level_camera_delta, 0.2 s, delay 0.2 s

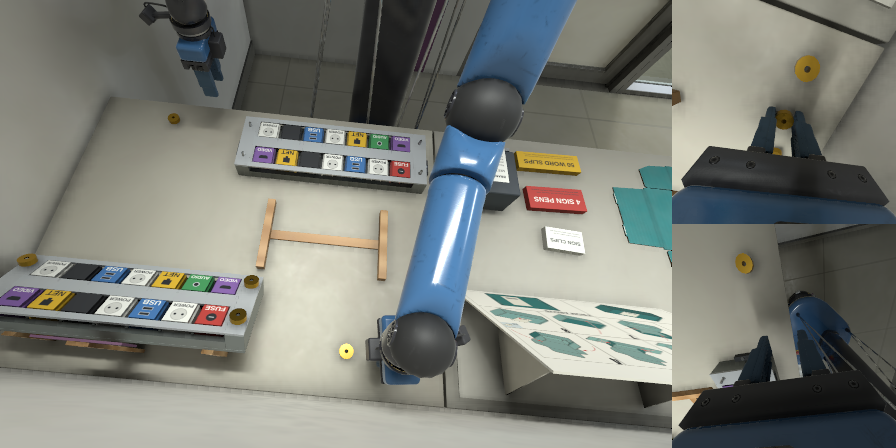R -238 552 577, 0 100 0, 8 0 100, 38. L 124 629 30, 0 100 0, 1 0 -100, 25. Base. Camera 644, 5 91 41, 100 -6 0

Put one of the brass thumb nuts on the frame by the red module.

R500500500500500500501 L503471511500500500489 B500500500
